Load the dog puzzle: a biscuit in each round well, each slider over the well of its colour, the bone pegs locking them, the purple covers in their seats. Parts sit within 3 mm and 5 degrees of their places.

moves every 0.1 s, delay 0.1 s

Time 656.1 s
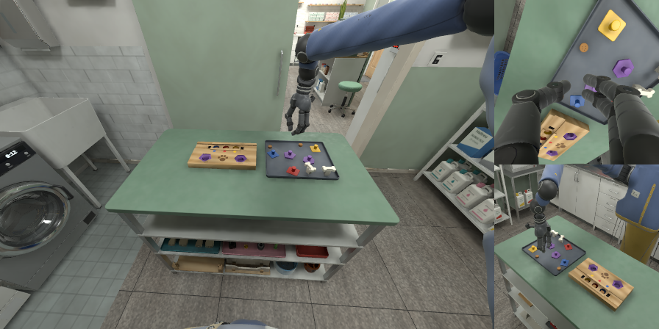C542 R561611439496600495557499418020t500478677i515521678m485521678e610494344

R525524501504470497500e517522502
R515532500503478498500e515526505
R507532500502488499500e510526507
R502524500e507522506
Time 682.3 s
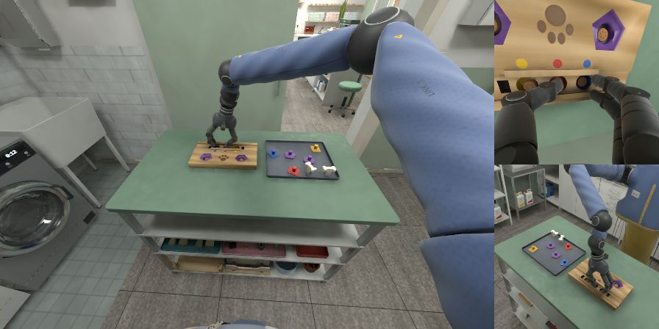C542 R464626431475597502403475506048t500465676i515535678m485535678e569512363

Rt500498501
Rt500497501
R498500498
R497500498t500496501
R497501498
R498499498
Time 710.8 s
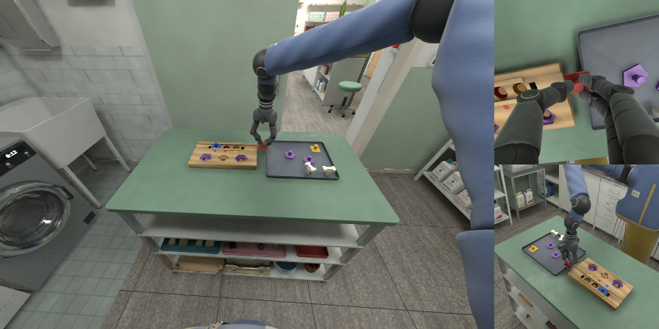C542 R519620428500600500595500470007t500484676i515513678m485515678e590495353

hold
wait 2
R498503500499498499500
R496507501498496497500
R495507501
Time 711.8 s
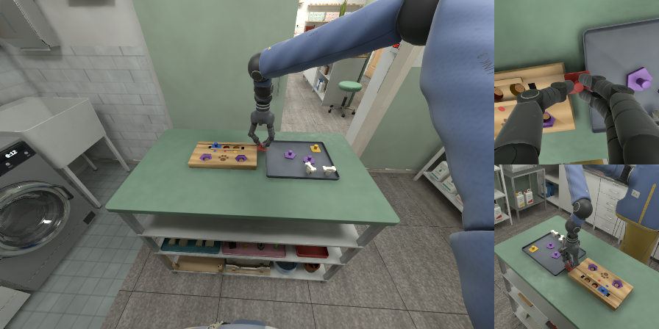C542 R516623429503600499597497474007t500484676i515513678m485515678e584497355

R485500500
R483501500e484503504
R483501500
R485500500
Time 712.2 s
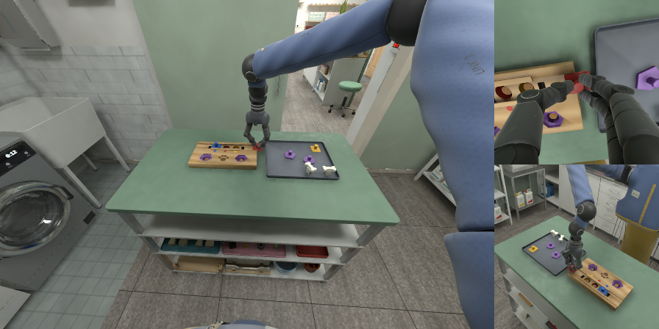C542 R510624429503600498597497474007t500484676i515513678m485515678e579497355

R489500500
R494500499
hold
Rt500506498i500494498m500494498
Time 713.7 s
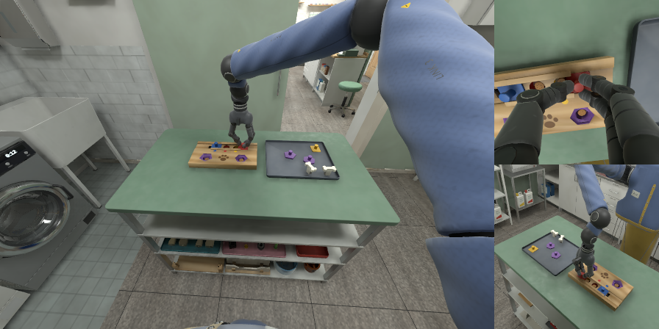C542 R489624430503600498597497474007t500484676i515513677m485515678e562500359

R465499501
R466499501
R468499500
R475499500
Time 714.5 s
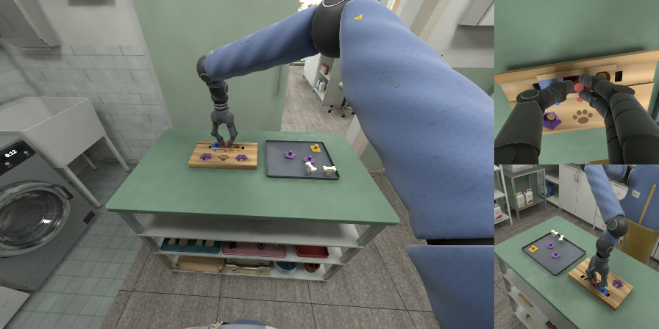C542 R471624431503600499597497474007t500484676i515513677m485515678e546503360

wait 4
R500500499
hold
hold
Rt500506498
Rt500507498i500495499m500494498
Rt500506498i500496499m500495498
Rt500502499i500499499m500498499
Rt500499500i500501500m500501500
Rt500498500i500502500m500502500
R499499499t500497500i500504500m500504500
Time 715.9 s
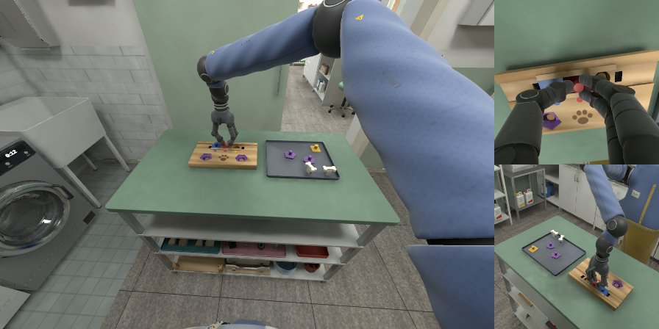C542 R472624431503600499597497474009t500483677i515514677m485516678e547503360

Rt500496500i500505500m500504500
Rm500504500
Rm500502500
Ri500502500
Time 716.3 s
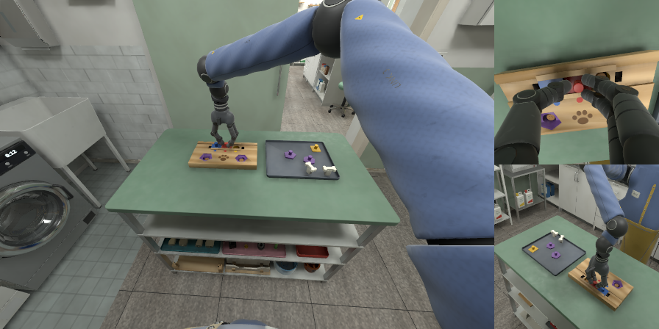C542 R472624431503600499597497474018t500479677i515519677m485520678e546503360

Rt500499500
R499498499
R499493499
R501486499500501500500i500501501
R507474499500505500500
R517465499500509500500
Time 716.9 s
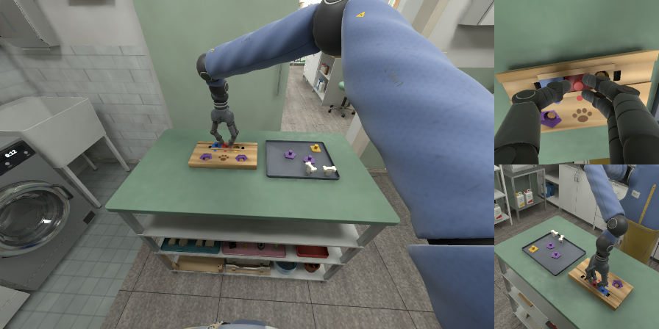C542 R472620431503600499596497473019t500478677i515520678m485520678e548500359

R533468499500513500500
R547481500500516500500
R556492501500518500500e546497498
R557497501500518500500e547500497
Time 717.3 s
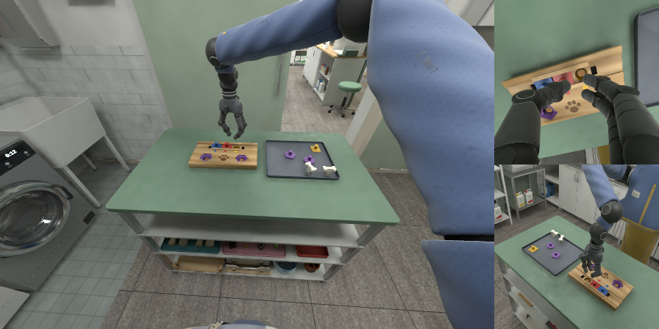C542 R487610432502600499589498455020t500478677i515521678m485520678e564495357

R556498500500517500500e547502496
R556499499500517500500e546505495
R556498499500517500500e545505494
R557499499500518500500e543506493
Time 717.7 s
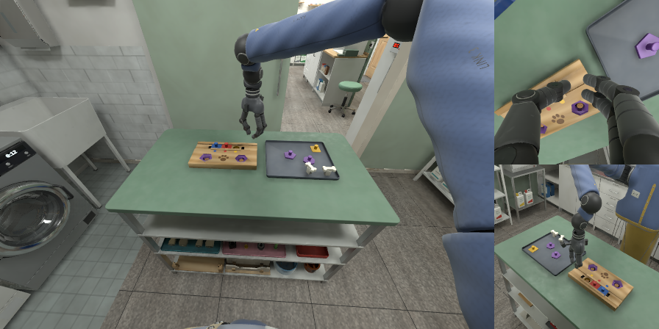C542 R511610432501600499575498434020t500478677i515521678m485520678e585495354

R557499500500518500500
R556499500500517500500
R556498500500517500500
R556498500500517499500
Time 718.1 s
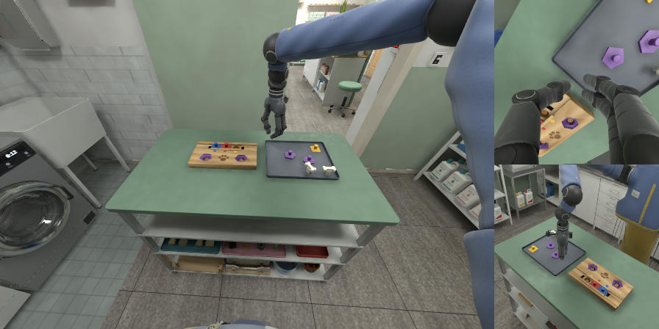C542 R535610432500600499556499417020t500478677i515521678m485520678e604497349

R556499500500518499500e533506488
R556499500500518500500e533506487
R557498500500517500500
R557498500500517499500
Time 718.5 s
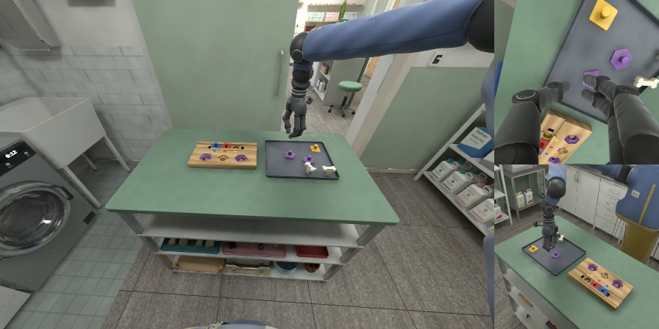C542 R558610432499600499533499406020t500478677i515521678m485520678e619499342

R556500500500518499500
R554503500501517499500
R547515500501516499500e524515491
R537526499500514500500e518519496
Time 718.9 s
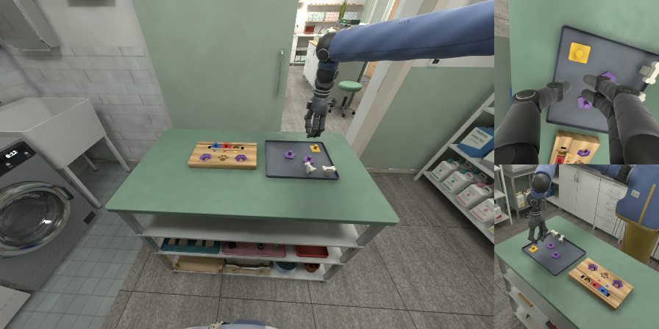C542 R582611433500600500509500400020t500478677i515521678m485520678e631503337

R521529499500509500500
R508522500
R500511499
hold
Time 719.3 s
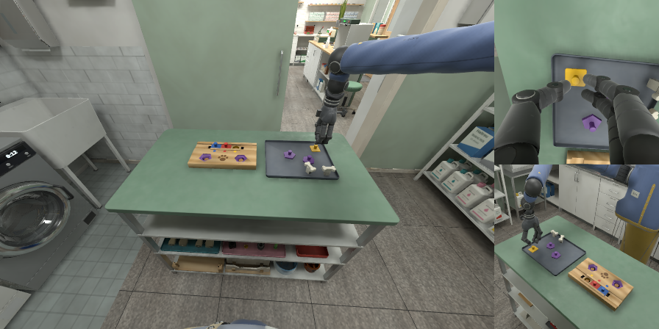C542 R590623433499600500498500400020t500478677i515521678m485520678e634509336

hold
R499498499
hold
hold
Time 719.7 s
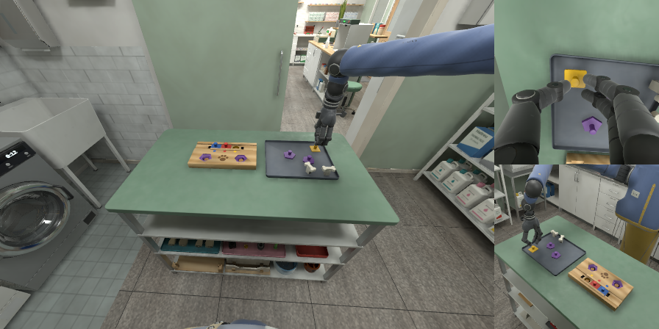C542 R590623433499600500498500400020t500478677i515521678m485520678e634509337

hold
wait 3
R498497499
hold
hold
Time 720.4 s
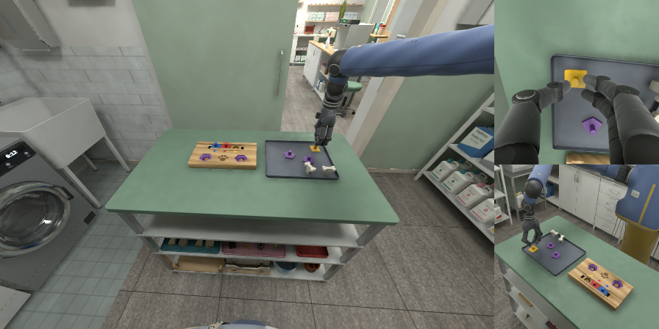C542 R589623433499600500498500400020t500478677i515521678m485520678e634509336

hold
R498506502t500498500i500503500m500503500
R496513504
R496516503t500498500i500502500
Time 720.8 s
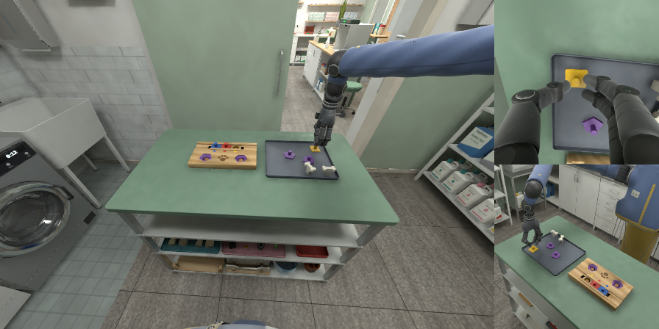C542 R589625434499600500498500400023t500477677i515522678m485522678e633510338

R498513500
R499506498
R499500498
hold
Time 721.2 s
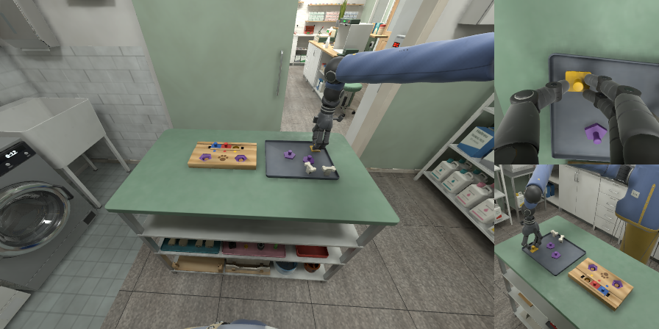C542 R589629434499600500498500400025t500476677i515523678m485523678e633512338

hold
hold
R499499499t500505500i500494500m500496500
hold
Rt500505500i500494500m500496500
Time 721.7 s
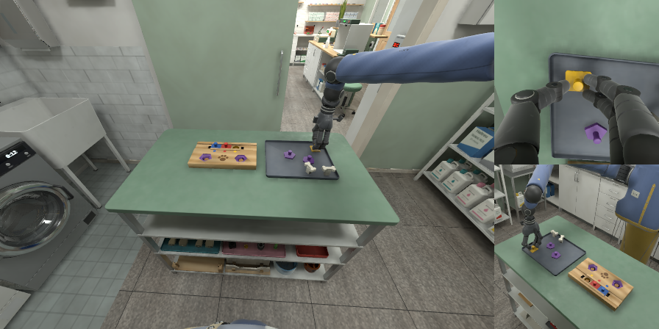C542 R589629434499600500498500400018t500479677i515519679m485520678e634513338

Rt500505500i500494499m500496500
Rt500505500i500494500m500496500
Rt500505500i500494500m500496500
Rt500499500i500500499m500496500
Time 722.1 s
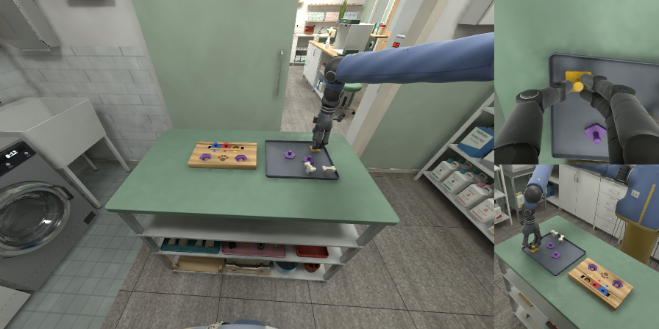C542 R589629434499600500498500400010t500483677i515515679m485516678e634513339

Rt500499499i500500499m500496500
Rm500495500
Rt500505499i500497500m500500499
Rt500508498i500494499m500499499
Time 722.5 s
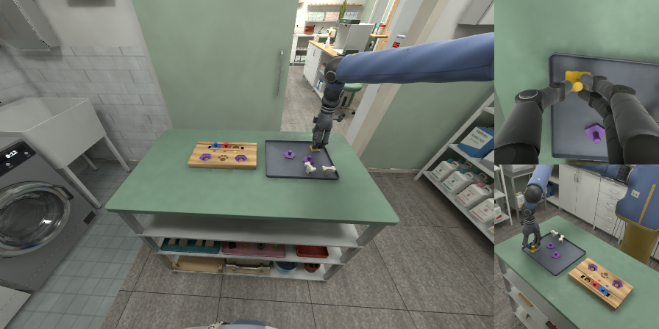C542 R589629434499600500498500400009t500482677i515515678m485513678e634513339

Rt500509497i500494498m500498498
Rm500496499
Rt500506498i500494498
Rm500496499
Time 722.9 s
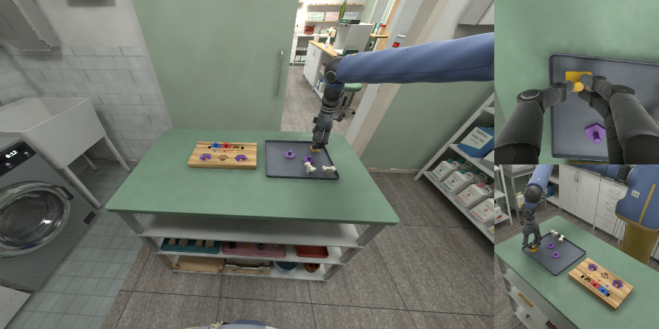C542 R589629434499600500498500400007t500484676i515514678m485514678e634513339

hold
hold
R499489499
R498477499500499499500
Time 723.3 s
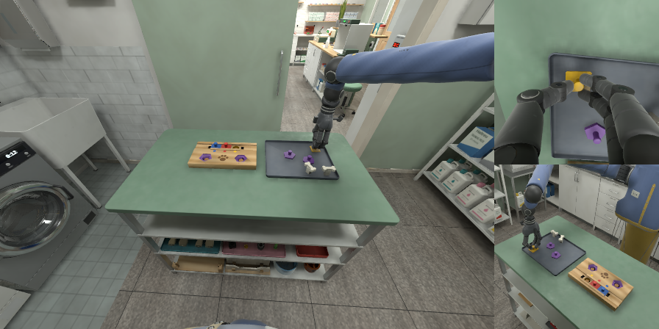C542 R589628434500600500498500400007t500484677i515514679m485513678e633512338

R494462499500489499500
R486455498500479500500e487474498
R471461496500473500500e481473501
R456474495500470500500t500507497i500493497e474478507
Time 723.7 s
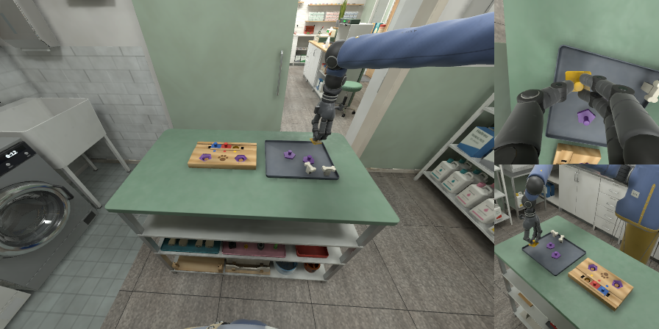C542 R583613434500600500523500403007t500484677i515514679m485513678e629502337

R446488495500469499500t500508497i500492497m500495498
R443495495500469499500t500509497i500491497
R442498494500470500500
R442498493500470501500t500508497
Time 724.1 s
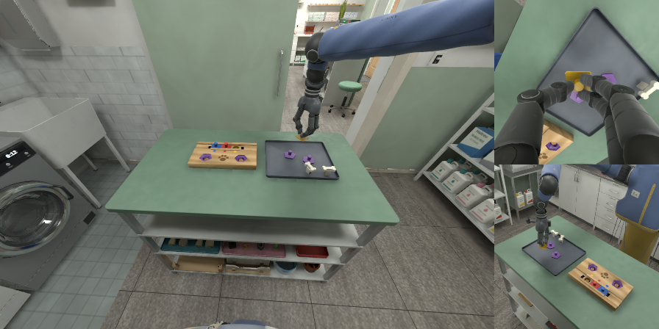C542 R561610432501600500563500422006t500485677i515514679m485513678e617496341

R442498493500470501500
R443499494500470500500
R442499494500469500500e460492513
R443501494500470500500e460493512
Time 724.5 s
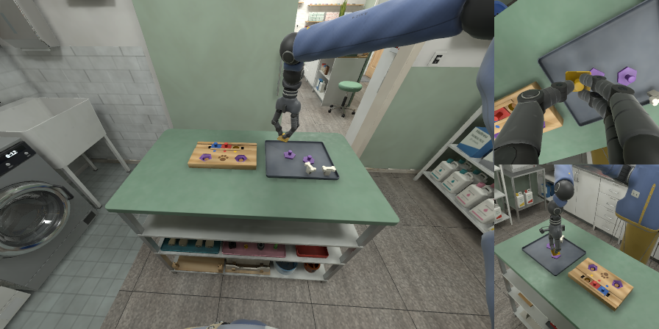C542 R537610430500600500590500456006t500485677i515514679m485513678e602492347

R448510494500471500500e464499512
R457520495500473501500
R473524496500482501500
R488520498500492501500
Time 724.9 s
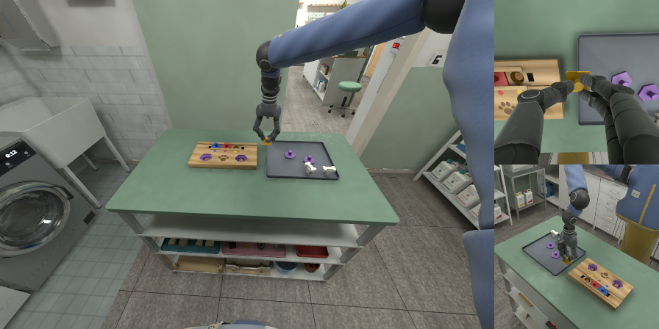C542 R520617428500600499600500491006t500485677i515514679m485513678e590493351

R497511498
Rt500505498i500493497m500497499
R499498499501500500500
hold
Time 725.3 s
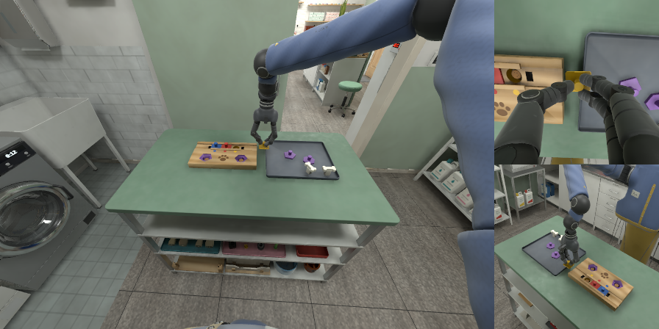C542 R519620428500600500600500493007t500484677i515514679m485513678e590494352

hold
hold
hold
hold
R496503499500503498500
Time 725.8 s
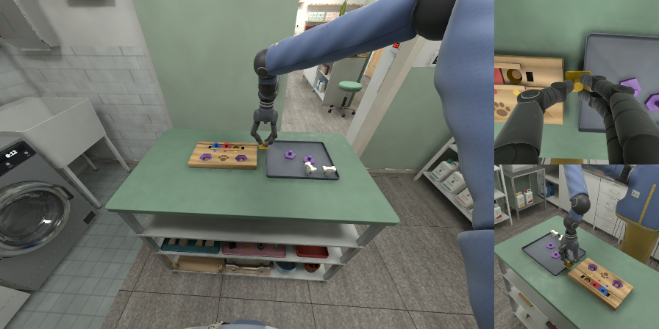C542 R519620428500600500600500493007t500484677i515514678m485513678e590494352

R494507499499505496500
R493507499499504497500
R494503499
R494500499
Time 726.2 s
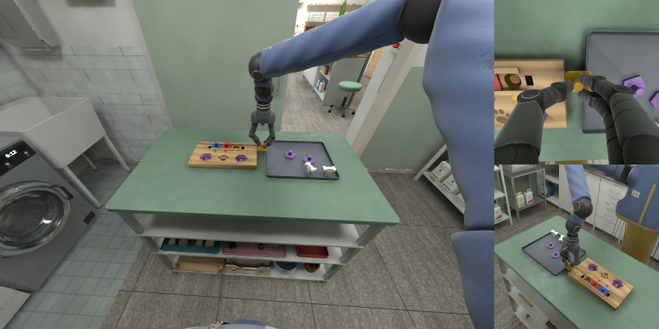C542 R517623428503600499599497488007t500484677i515514678m485513678e586496354

R491499499
R488499500
R485499500
R483500500
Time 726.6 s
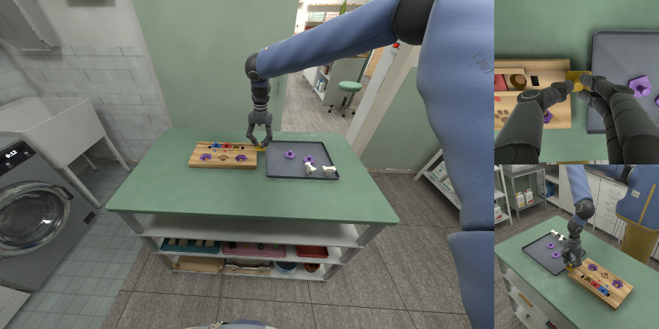C542 R513623428503600499599497488007t500484677i515514678m485513678e582497355

R483501500
R485501500
R489500500
R493500499
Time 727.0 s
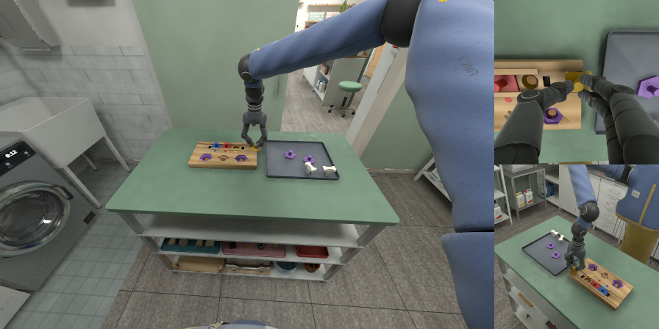C542 R507624429503600499599497488007t500484677i515514678m485513678e578498356

hold
Rt500506497m500496498
Rt500507497i500492497
Rt500508497m500495498
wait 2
R490499499
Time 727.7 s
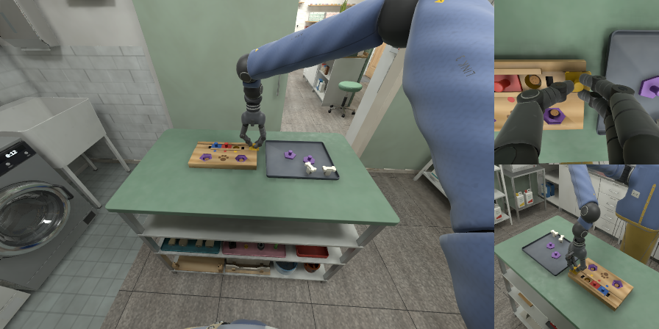C542 R507624429503600499599497488006t500485676i515514678m485513677e577498356

R480499500
R473499500
R472499500t500507498m500496499
R472499500t500506498i500493497m500497499
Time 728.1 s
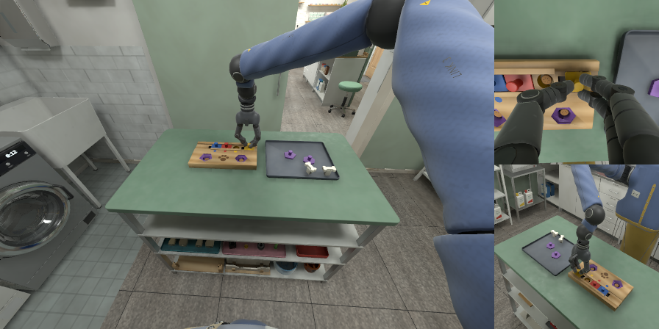C542 R498624429503600499599497489006t500485676i515514678m485513677e570499358

R473499500
R473499501i500492497m500496499
R474499500t500507497m500495498
R480499500t500508497i500491496
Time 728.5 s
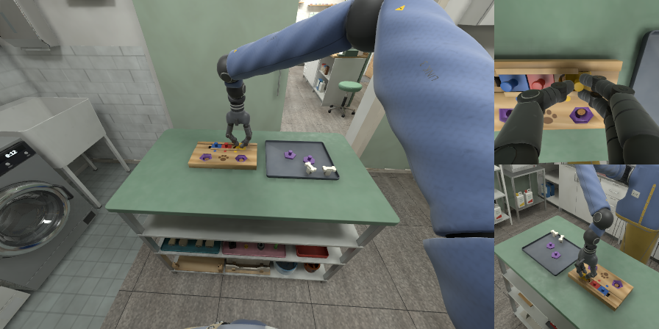C542 R487624430503600499599497489006t500485677i515514678m485513677e560501359

R488499499t500506498i500492497m500496499
R494499499t500505498i500493497m500497499
hold
Rt500506498
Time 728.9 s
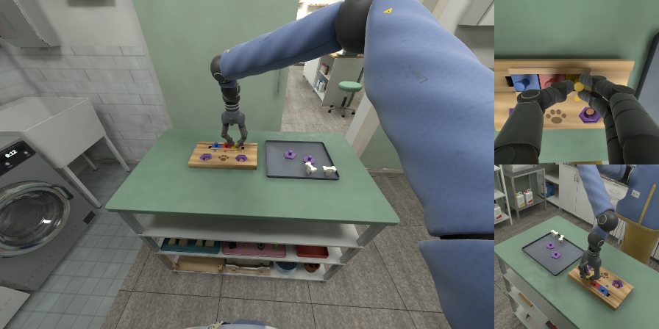C542 R484624430503600499599497488007t500484677i515514678m485513678e558501359

Rt500505498
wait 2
Rt500503499i500497499m500499499
Rt500501500i500500501m500500501
Rt500499500i500502500m500502500
Rt500497500i500503500m500503500
Rt500496500i500504500m500504500
Rt500495500i500505500m500506500
Ri500504499
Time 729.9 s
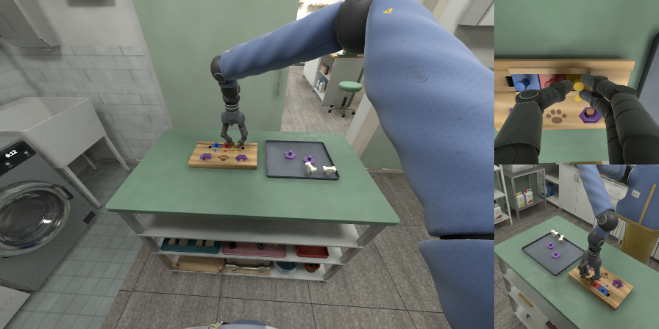C542 R484624430503600499599497489014t500481677i515518679m485517678e558501359

Ri500502499
hold
hold
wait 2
R499496499
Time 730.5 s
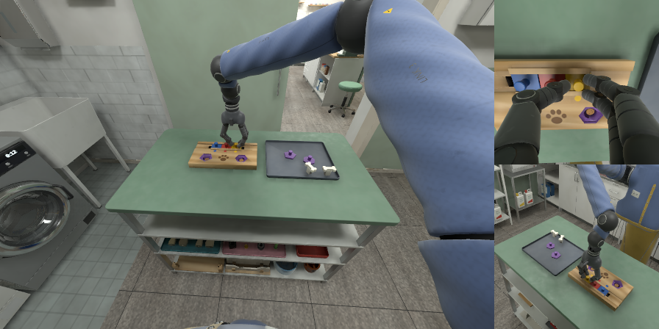C542 R484624430503600499599497488020t500478677i515521678m485521678e558501359

R499491499
R502481498500502500500
R508469495500506500500e507484493
R520465489500511500500e521480490
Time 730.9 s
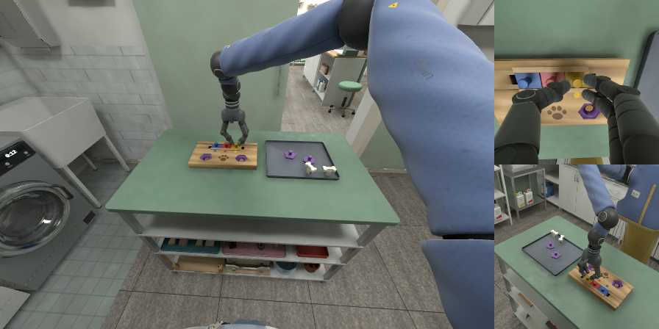C542 R486617429503600499599497485020t500478677i515521678m485521678e560497357

R534474482500514500500
R545486478500516500500
R549495477500517501500
R549498476500518501500
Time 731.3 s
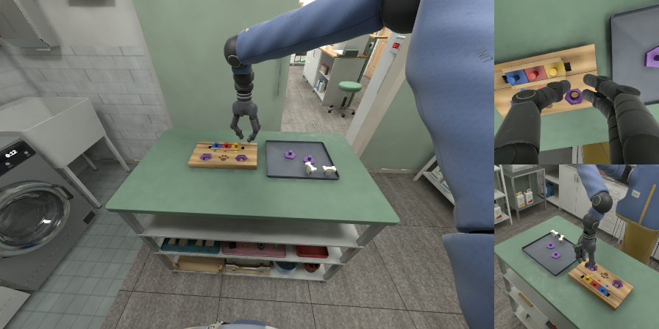C542 R502610421502600500593498464020t500478677i515521678m485521678e580492353

R550499475499518500500
R548498475499517500500e550501485
R548498475499517500500
R549499475500517500500
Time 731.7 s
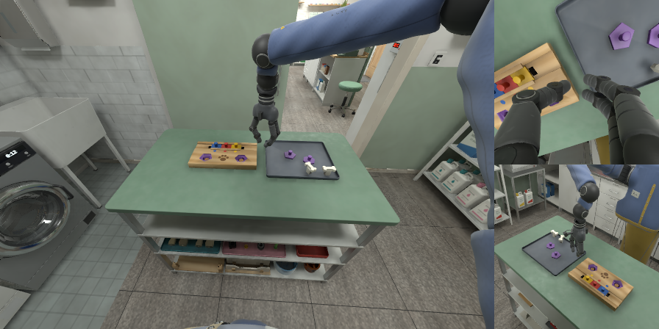C542 R523610411501600499581499441020t500478677i515521678m485521678e604492346

R549499476500517500500
R549499476500517500500
R549499476499517500500e547505475
R549499476499517500500e545505473
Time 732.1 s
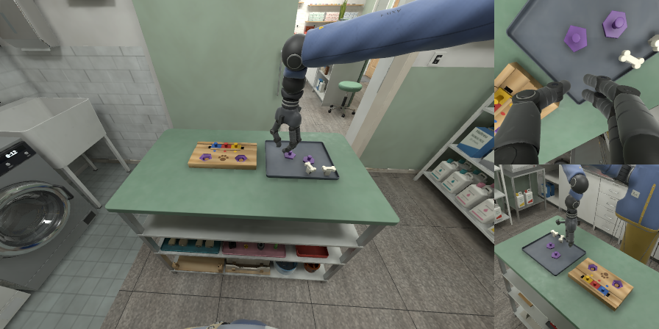C542 R543610402500600500564500423020t500478677i515521678m485521678e625494336

R549498476500517500500e543506472
R547504476500517499500
R543512478500516499500
R532518484500513500500
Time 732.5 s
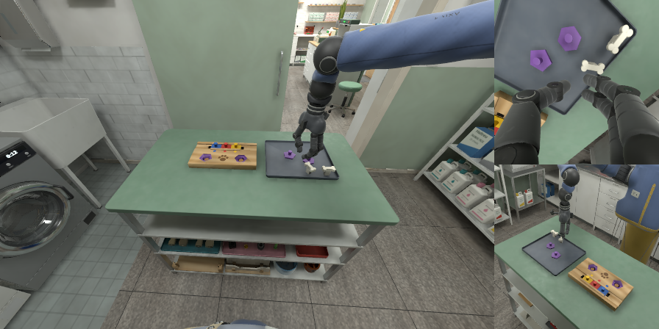C542 R563612392500600500544500410020t500478677i515521678m485521678e643498325

R517519491
R505514496499502499500
R499507498
hold
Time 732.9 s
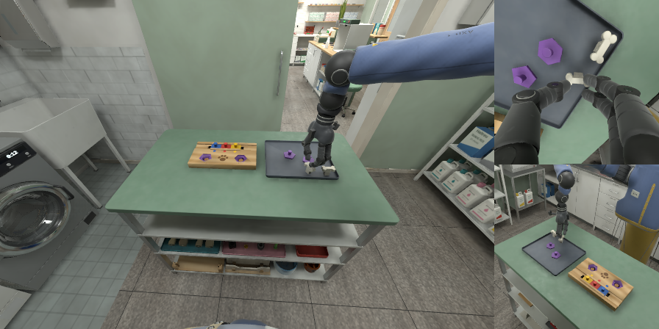C542 R568619390500600500538500407020t500478677i515521678m485521678e647502323

R499498499
hold
hold
hold
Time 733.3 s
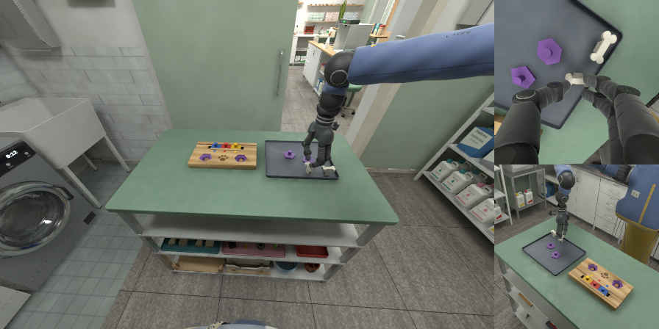C542 R568619390500600500538500407020t500478677i515521678m485521678e647502323

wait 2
Rt500491499i500508500m500509500
Rt500483499i500517500m500517500
Rt500482500i500518500m500518500
hold
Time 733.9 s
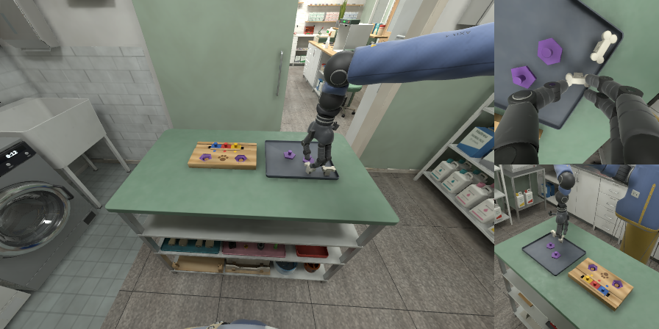C542 R568619390500600500538500407043t500466676i515531678m485532678e647502323

Ri500506500
hold
R499503498500501500500
R500510497500502500500
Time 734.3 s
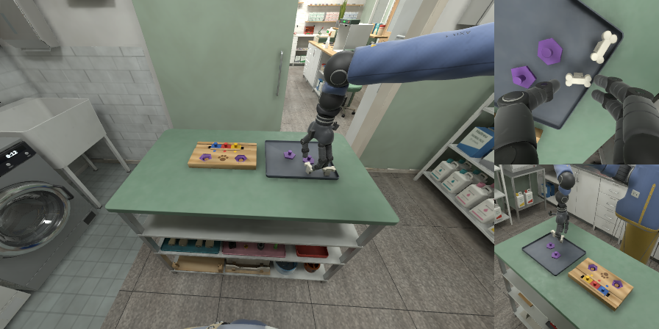C542 R568619390500600500538500407059t500458677i515540678m485540678e647502323

R501515497501502500500e504509501
R500514498e502508502
R499510498e501506502
hold
